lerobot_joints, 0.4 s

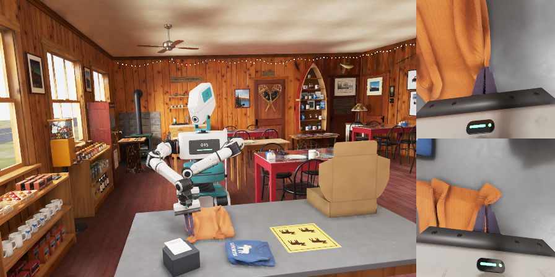R joints 87 17 -108 53 -76 70 34, 595 -134 15, 0 10 -99, 0 -99 -10, 5. L joints 94 -15 -114 77 -80 66 89, 369 -132 15, 0 0 -100, 0 -100 0, 2. Torso joints 355. Base. Camera 1903 -192 672, -98 12 -13, 13 99 -4
{"right_j1.pos": 86.8, "right_j2.pos": 16.7, "right_j3.pos": -108.0, "right_j4.pos": 53.0, "right_j5.pos": -75.5, "right_j6.pos": 69.9, "right_j7.pos": 33.9, "right_grip.pos": 4, "left_j1.pos": 93.8, "left_j2.pos": -14.9, "left_j3.pos": -114.4, "left_j4.pos": 77.2, "left_j5.pos": -80.3, "left_j6.pos": 66.1, "left_j7.pos": 89.4, "left_grip.pos": 2, "t1.pos": 354.9, "forward.pos": 0.0, "left.pos": 0.0, "turn_left.pos": 0.0}

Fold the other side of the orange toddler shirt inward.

{"right_j1.pos": 86.4, "right_j2.pos": 15.8, "right_j3.pos": -108.0, "right_j4.pos": 52.7, "right_j5.pos": -75.6, "right_j6.pos": 69.6, "right_j7.pos": 34.5, "right_grip.pos": 3, "left_j1.pos": 93.8, "left_j2.pos": -13.7, "left_j3.pos": -114.8, "left_j4.pos": 78.5, "left_j5.pos": -80.6, "left_j6.pos": 65.7, "left_j7.pos": 89.6, "left_grip.pos": 1, "t1.pos": 354.5, "forward.pos": 0.0, "left.pos": 0.1, "turn_left.pos": 0.0}
